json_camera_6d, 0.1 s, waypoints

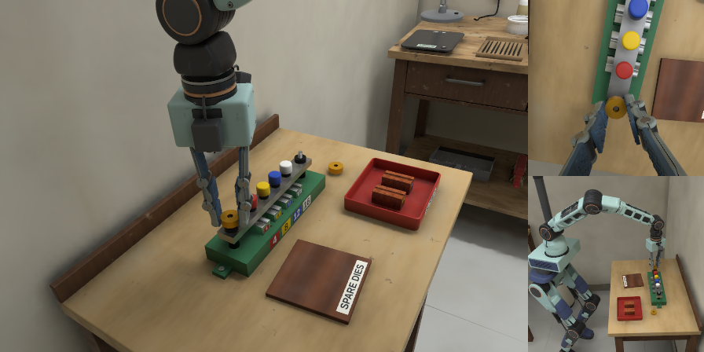R -50 50 594, 7 83 56, 99 0 -13, 27. Base. Camera 465, -7 -83 -56
{"arm": {"position": [-0.050, 0.050, 0.594], "rotation": [0.106, -0.563, 0.820, 0.992, -0.001, -0.130], "gripper": 0.027}, "base": [0.000, 0.000, 0.000]}

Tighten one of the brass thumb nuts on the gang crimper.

{"arm": {"position": [-0.051, 0.050, 0.593], "rotation": [0.574, -0.491, 0.656, 0.816, 0.278, -0.506], "gripper": 0.000}, "base": [0.000, 0.000, 0.000]}
